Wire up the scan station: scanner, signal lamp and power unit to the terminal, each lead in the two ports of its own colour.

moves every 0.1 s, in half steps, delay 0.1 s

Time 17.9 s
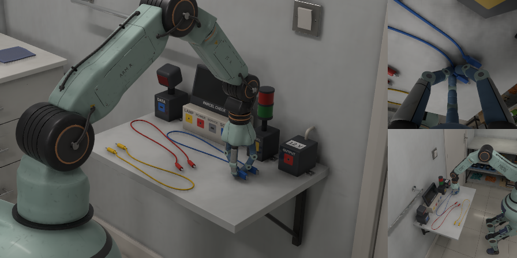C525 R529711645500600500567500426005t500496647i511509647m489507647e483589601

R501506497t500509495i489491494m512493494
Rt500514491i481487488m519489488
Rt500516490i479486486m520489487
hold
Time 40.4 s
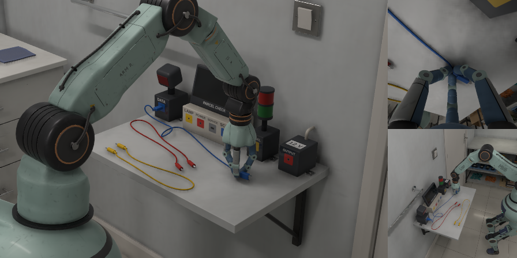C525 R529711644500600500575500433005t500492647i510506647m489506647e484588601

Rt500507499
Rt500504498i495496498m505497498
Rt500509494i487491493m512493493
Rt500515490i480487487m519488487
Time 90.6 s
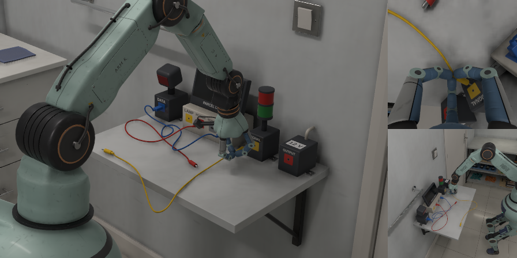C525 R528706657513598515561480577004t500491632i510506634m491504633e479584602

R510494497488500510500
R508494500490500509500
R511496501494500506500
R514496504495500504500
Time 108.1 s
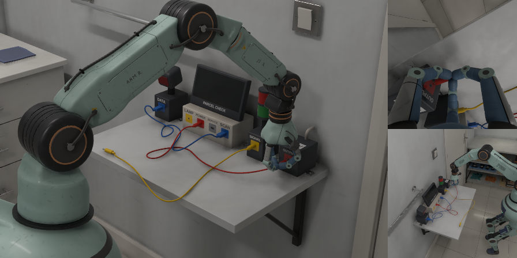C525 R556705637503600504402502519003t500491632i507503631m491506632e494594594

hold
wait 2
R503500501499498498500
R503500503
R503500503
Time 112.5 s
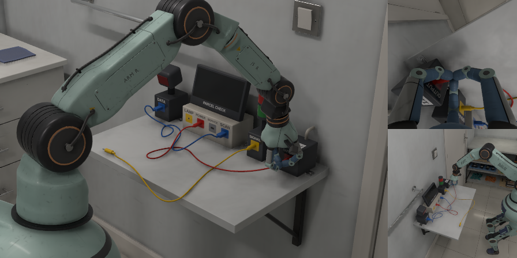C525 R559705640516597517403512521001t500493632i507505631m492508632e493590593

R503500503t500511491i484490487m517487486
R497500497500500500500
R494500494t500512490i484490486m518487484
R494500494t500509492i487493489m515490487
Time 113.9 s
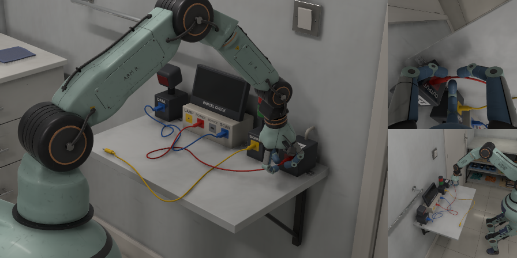C525 R558705639516597518403512521020t500482633i516509632m485509632e492588592

hold
R497492497
R494482494
R491476490
R488476487
R482474483
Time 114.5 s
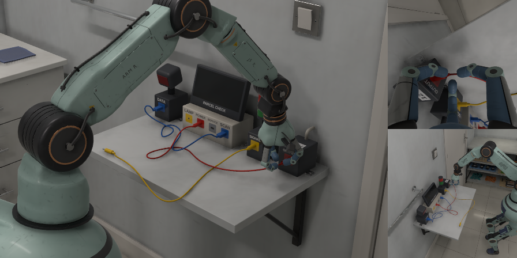C525 R556701638516597518403512521020t500482633i516509632m485509632e490584590

R473472475
R457476482499502503500
R435482499497506503500
R417490517495508504500
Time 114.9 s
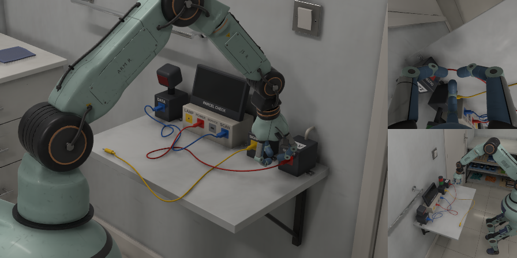C525 R549696634516597517403512522020t500482633i516509632m485509632e483576588

R407496531495510504500
R405500538495512506500
R403502539495512506500
R403502539495512506500
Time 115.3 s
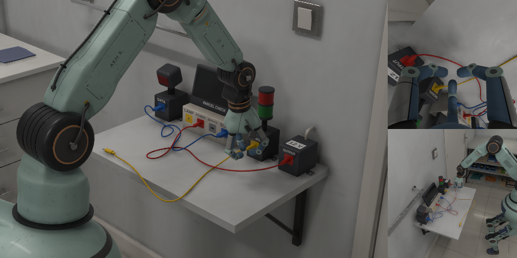C525 R528695640514598513405510530020t500482633i516509632m485509632e473571592

R403502539495512506500
R403502539496512508500
R405502538496510508500
R405502538495510506500
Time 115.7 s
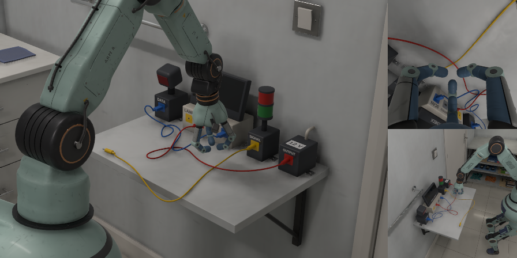C525 R507696649511599509408507538020t500482633i516509632m485509632e464569596

R403502539495512506500
R405500538496512508500
R405500538498512507500
R404502540498512507500
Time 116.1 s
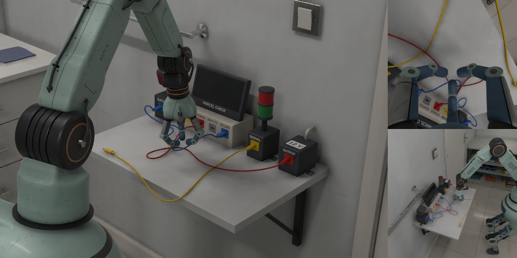C525 R485696657508600504411505545020t500482633i516509632m485509632e456569601

R403502539496512508500
R403502539496512508500
R403502539498512507500
R406508540498512507500
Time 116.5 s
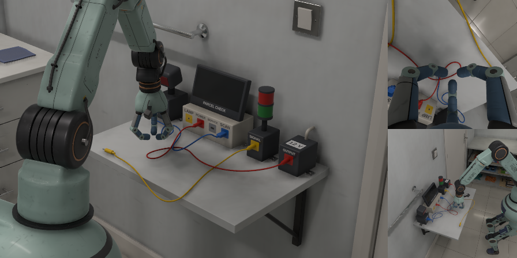C525 R464696665503600501416502553020t500482633i516509632m485509632e448571606

R409514539499510504500
R422522531499508504500
R432526525499506503500
R450526520501504502500
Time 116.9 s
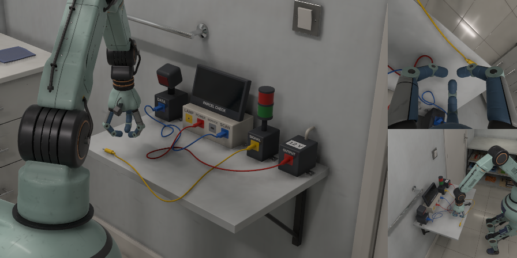C525 R445700672500600500420500560020t500482633i516509632m485509632e441576612

R467520515503504501500
R481510508
R494504502
hold
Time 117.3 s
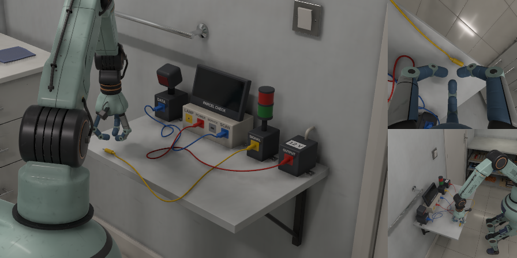C525 R439703675500600501421500561020t500482633i516509632m485509632e438578614

hold
R503516489498500501500
R504532478
R504534480
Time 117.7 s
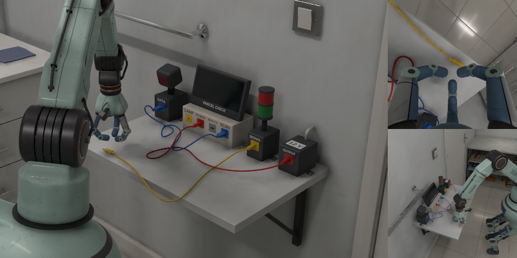C525 R439706673500600500421500561020t500482633i516509632m485509632e439579615

R502528487
R501526491500498500500
R501526496
R500522500
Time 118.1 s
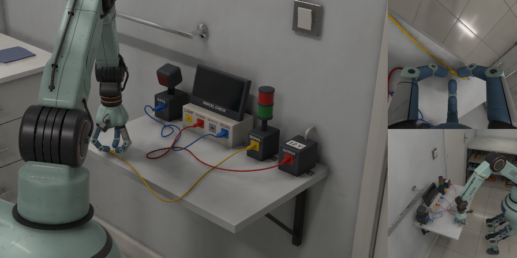C525 R440712671500600500420500561020t500482633i516509632m485509632e439582617

R500520500
hold
R500506500t500500501
Rt500499501i496498500m504498500
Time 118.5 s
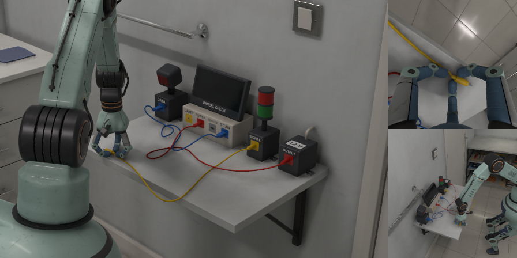C525 R440715671500600500420500561019t500483631i516509632m485509632e440583618

hold
Rt500498502i496498500m504497500
Ri496497500m499500500
Rt500500501i498499499m502499499
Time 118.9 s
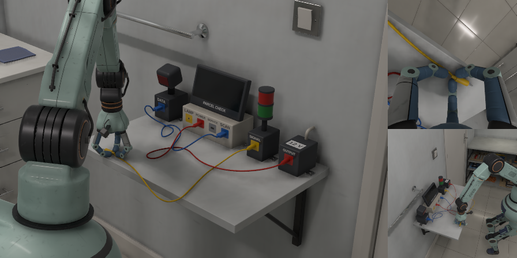C525 R440715671500600500420500561015t500483631i512507633m487507633e440583618

Rt500504499i494497495m507496495
Rt500507497i490494492m512493492
Rt500509496i488493490m513493490
Rt500507497m511495493
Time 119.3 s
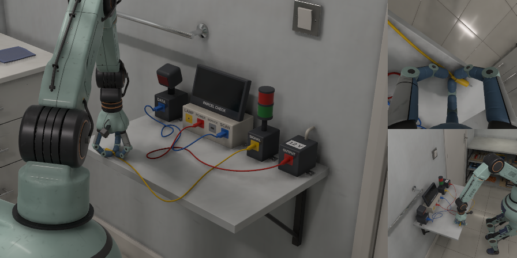C525 R440715671500600500420500561006t500486630i508504630m491504630e440583618

Rt500504499i493497496m508497496
Rt500500501i496500499m505500499
R498496501t500499502i497501500m503501500
R498492501m503501500
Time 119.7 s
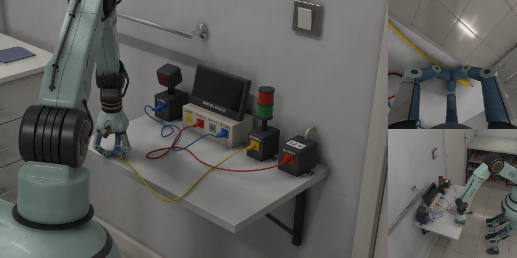C525 R440715671500600500420500561004t500489629i509503630m491503630e439583618

R500488500
R500482500t500501501i496500499m504500499
R500478500t500501500
R500486500
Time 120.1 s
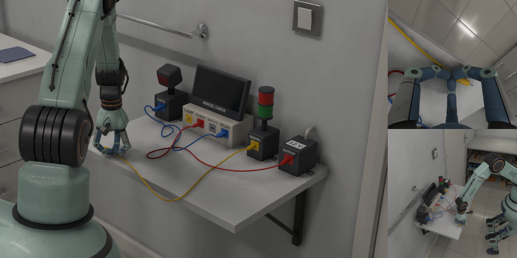C525 R439712671500600500420500561005t500488631i509504631m491503631e439581617

Rt500501500i495499498m505499498
hold
R501494502500502500500
R506478505500508500500t500501500
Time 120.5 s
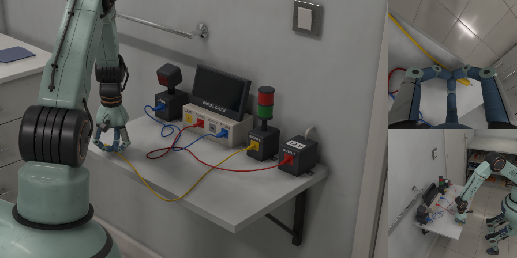C525 R439711671500600500421500561004t500489631i509503632m491503632e439580616

R511460509500514500500i494499497m505499497
R517444514500520500500
R518440517503526501500m506499497
R521452521503532503500i494499497
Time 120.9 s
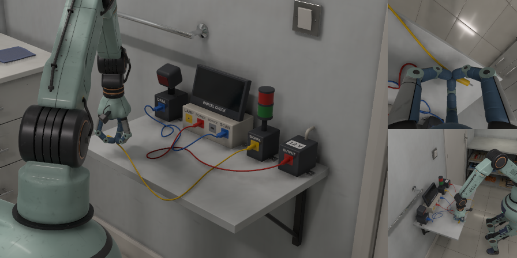C525 R442701673500600500428500570003t500490631i508503632m491503632e440575612

R524468522504534505500
R525484521506534505500t500501500m506499497
R525494519508534504500
R523500520509536503500t500500502i500502500m501502500
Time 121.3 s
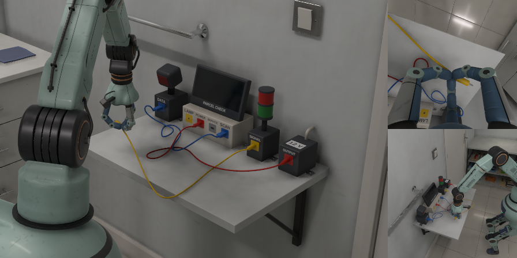C525 R447695678497600504448495585003t500490631i508503632m491503632e443575611

R523500520509536503500
R523500520509534503500i500502500m501503500
R523500520509534501500
R523500520509534501500i498501500
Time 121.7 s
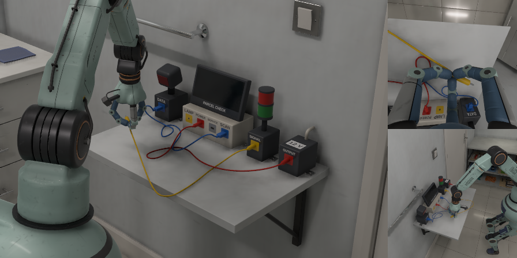C525 R452695682496599512473487595005t500490633i510505633m491505633e446575611

R523498520509534501500
R523498520509534501500
R523500520510534499500i498500499m502499499
R523500520510534499500
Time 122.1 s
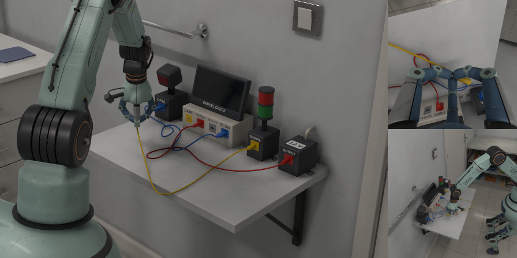C525 R457695687499598519498481598005t500490633i509506633m491506633e447576611

R523500520510534499500
R523498520508536498500
R523498520508536498500
R523500520510534497500i497499498m503499499
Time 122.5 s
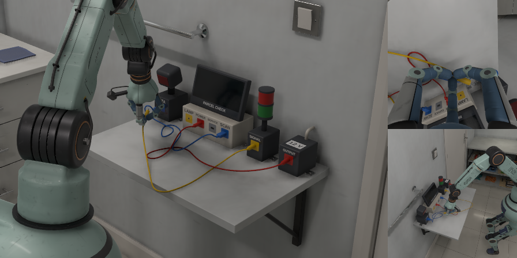C525 R463695691506597525524475594005t500490633i509506633m491506633e447577612

R523500520509534495500
R523500520509534495500m503498498
R524504522509534495500i497499498
R529522525507534496500
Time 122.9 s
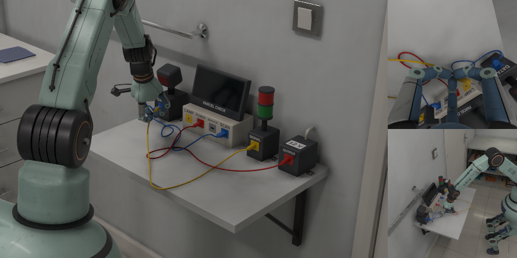C525 R468695696515595528546468583004t500490633i509505633m491505633e447579614

R530538528505532496500
R529550527503524497500
R524550522501516497500i496500498
R518542517501510497500
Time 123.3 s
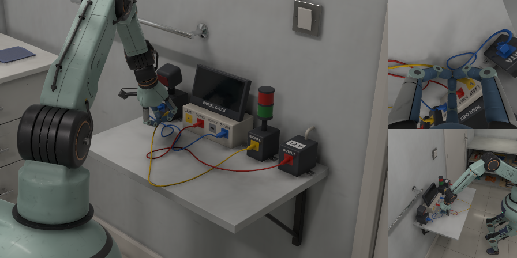C525 R474703701523594527561465571004t500490633i509505633m491504633e449589620

R512528511
R506514505500502500500m504500498
hold
hold
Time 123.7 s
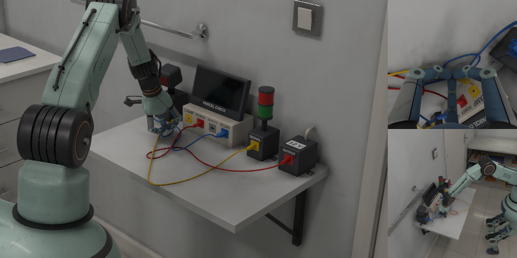C525 R476708704524593526563464569004t500490633i509505633m491505633e449593622

hold
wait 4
Ri495500497m504500497
hold
hold
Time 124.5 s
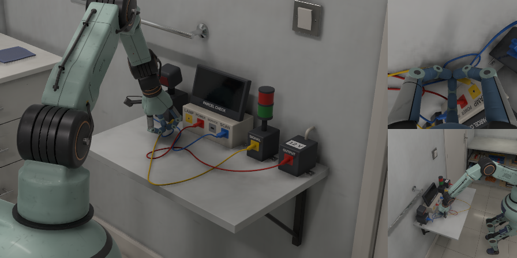C525 R476708704524593526563464569004t500490633i509505633m491505633e449593622

R504498499497500503500
R508496498492502509500m505500498
R512494498487504512500
R514492498486504515500
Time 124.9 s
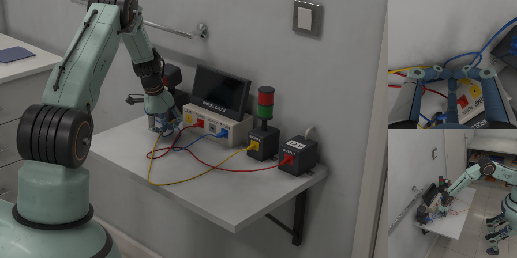C525 R478708703520596521566472570004t500490633i509505633m491505633e451595623

R514492498484502515500
R514492498484502515500
R512494498486504515500
R512494498487504512500
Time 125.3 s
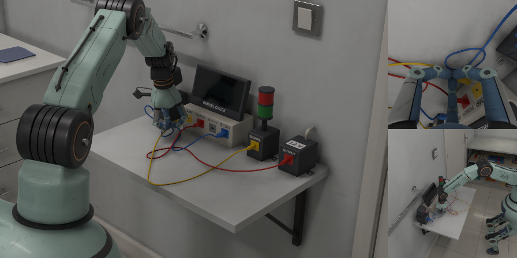C525 R480706702509599509570487570004t500490633i509505633m491505633e455600624

R513496500490502509500
R516494503495500506500m506499498
R516494503497500503500
R512496505
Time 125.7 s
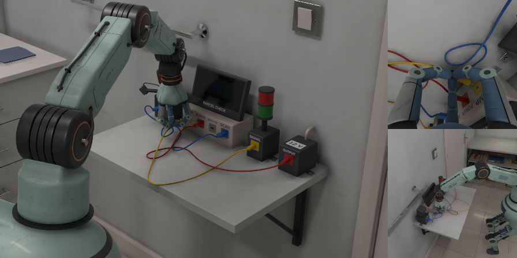C525 R483705702504600504571494570004t500490633i509505633m492505633e458604625

R506500505i494500497m505500497
R503500501
hold
hold
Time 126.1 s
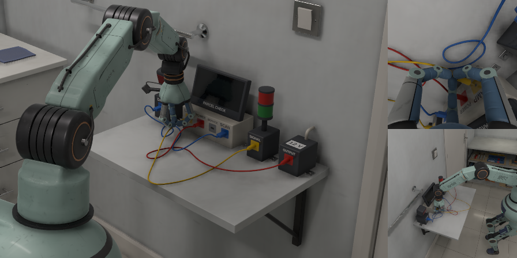C525 R484705703504600504571495570004t500490633i509505633m492505633e458605625

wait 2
R503502501
R503504501500498500500
R503502503
R503500503500498500500m505499496
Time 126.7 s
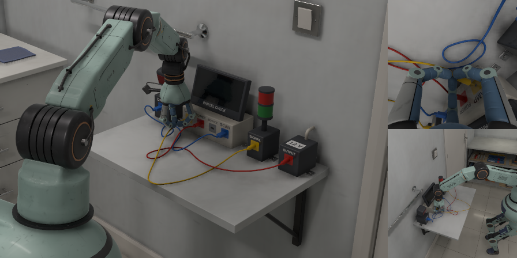C525 R484705703504600504570495571004t500490633i509505633m492505633e458606626

R503500503i493499496
R503500503
R505500503
R505500503
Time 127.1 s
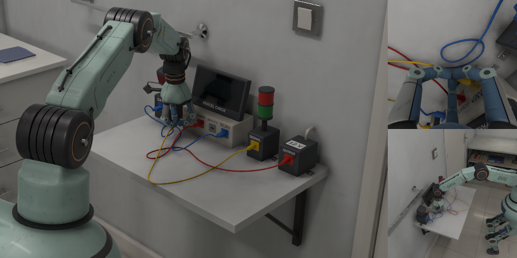C525 R485705704504600504570495571004t500490633i508505633m491505633e459607626

R504500505
R504500507
Rm506500497
Ri494501497
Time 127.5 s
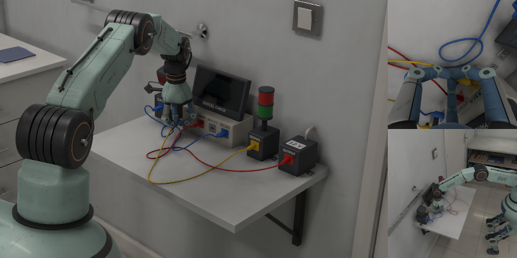C525 R486705705504600504570495572003t500490633i508504632m491504632e459609626

hold
Rm507501497
Rt500501499i494502497
hold
Rt500504499i496502498m505502498
R503498503t500505500i499501500m502501500
R506496505m501501500
R506496506t500506500i499501500
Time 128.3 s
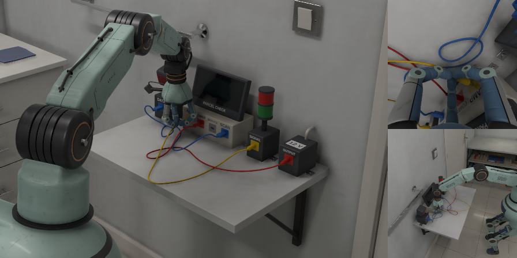C525 R486705705504600504570495572003t500492634i509504633m491504633e459609626

R506496506502500499500t500507495i492496494m509497494
R506496506503500497500t500514488i482491485m518491485
R506498506505500494500t500520481i475486474m525487475
R507498508506500494500t500519483i476488477m524488477
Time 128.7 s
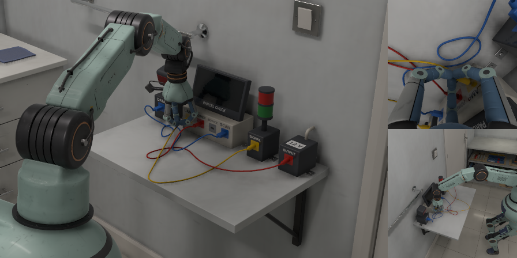C525 R486705705505600505570493571000t500494633i508502632m492503632e459608626

R507498508508500493500t500517485i478490480m522491480
R509498508508500493500t500515488i481491484m519493485
R511498509506500494500t500513490i484493487m516495488
R512496511506500494500t500510492i487495490m513496491
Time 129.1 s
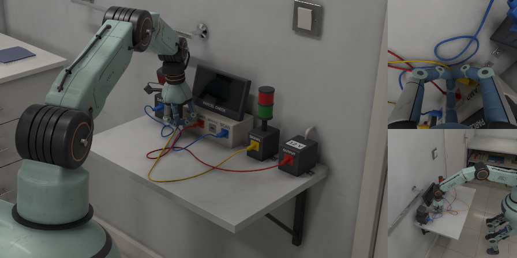C525 R487705706509599509569487571000t500494634i508502633m492500632e458606626

R512496513508500493500t500509494i489497493m511498493
R513498515508500493500
R515498514508500493500t500511492i488497491m512498491
R515498516508500491500
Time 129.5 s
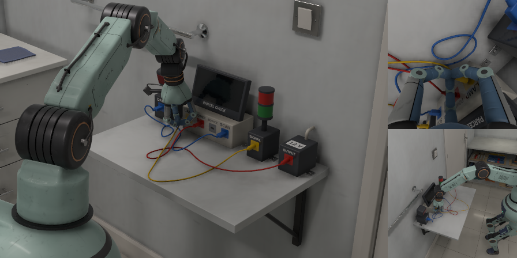C525 R487705707513598513568481571001t500492634i508500633m492499632e457603625

R517498516508500493500t500513491i486497490m514498490
R512500513507498496500t500512492i487498491m513499491
hold
Rt500514491i486497490m514498490
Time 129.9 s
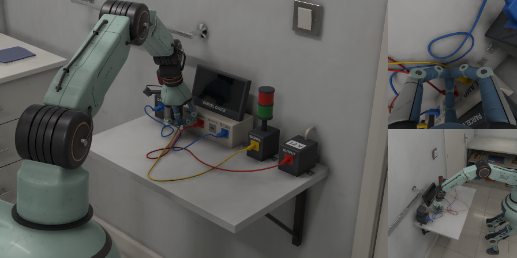C525 R488705707516597518567476570001t500491634i508499632m491498632e457602624

hold
Rt500515490i485497488m515498489
R515500514i484496488m516497489
R517500516i484496487m517497487
R518500517t500516489i483496486
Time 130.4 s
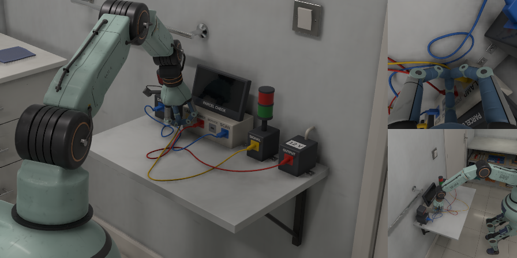C525 R488705708516597517567476570001t500491634i508499632m492498632e457602624

R518500517m518497487
R512500511t500518488i482496485m518497486
R503500501i481495484m519496485
R496500495
